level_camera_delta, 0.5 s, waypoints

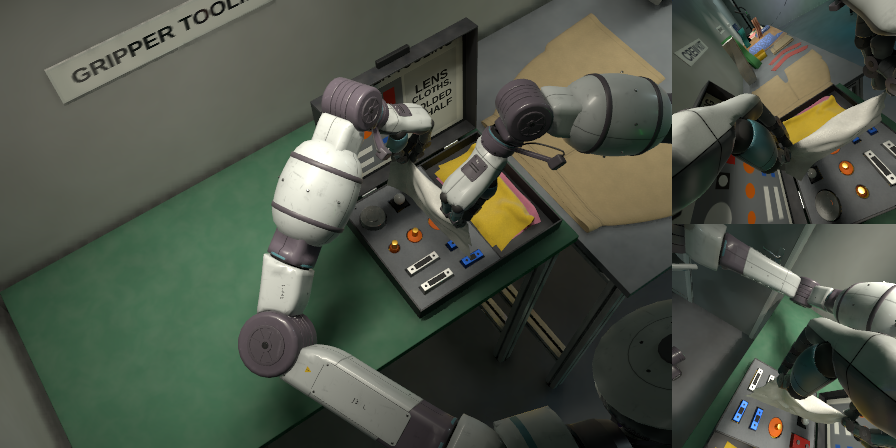R 192 1242 711, 0 100 0, -84 0 -55, 0, tips 21 49 151, 25 66 153, 9 56 78. L 92 1261 871, -1 100 -1, -84 -1 -54, 0, tips 22 -51 151, 31 -67 154, 6 -65 152. Base. Camera 1490, -4 87 49, 100 4 0

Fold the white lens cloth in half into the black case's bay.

R566499543500500499500t503517493i503482492m500500500 L566501541500500500500t502484494i498512495m500502499 B500500500
